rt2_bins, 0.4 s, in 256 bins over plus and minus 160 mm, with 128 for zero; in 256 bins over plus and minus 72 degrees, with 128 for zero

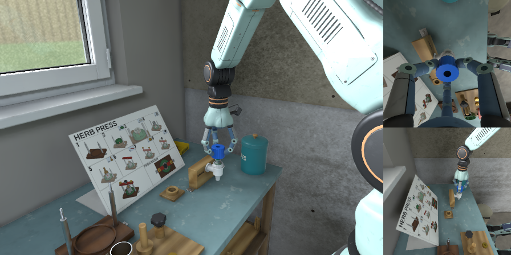R 448 -164 132, -1 0 -100, -81 58 1, 37, tips 0 -26 146, 23 13 146, -23 13 146. Base. Camera -55 407 495, 69 -63 -35, -68 -74 -2

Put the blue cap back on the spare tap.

0 128 128 120 128 128 128 214 128 128 128 128 128 128 128 128 128 128 128 128
